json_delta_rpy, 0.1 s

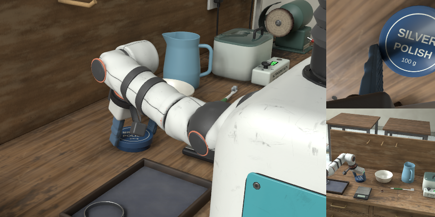R 578 -418 27, 33 -13 -93, -34 -94 1, 85. Camera -12 330 492, 50 -78 -38, -84 -55 3

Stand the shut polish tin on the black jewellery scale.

{"arm": {"grip": 0.79}}
